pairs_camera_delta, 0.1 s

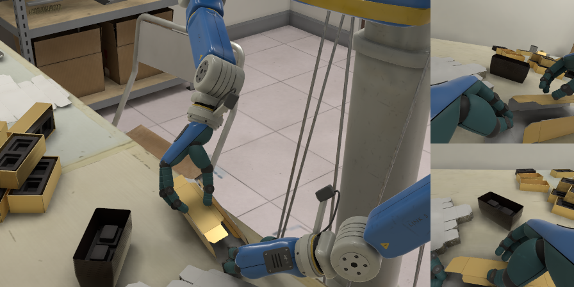R -35 101 1104, 29 96 -4, -96 29 -7, 26, tips 15 26 125, 21 67 125, 4 68 125. L 36 181 1048, -36 12 92, 90 -21 38, 0, tips 15 -41 124, 22 -51 125, 5 -48 124. Camera 700, 0 -87 -50

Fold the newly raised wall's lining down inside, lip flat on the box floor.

R: position x=-1 y=+8 z=+5 rotation rx=+3.0 ry=-2.9 rz=-2.9 grip=-1 thumb thumb_x=+0 thumb_y=+0 thumb_z=+0 index index_x=+0 index_y=-1 index_z=+0 middle middle_x=+0 middle_y=+0 middle_z=-1 | L: position x=+2 y=+3 z=+2 rotation rx=-0.1 ry=+0.2 rz=-0.3 thumb thumb_x=+0 thumb_y=-4 thumb_z=-1 index index_x=+0 index_y=+3 index_z=-1 middle middle_x=+0 middle_y=-1 middle_z=+2
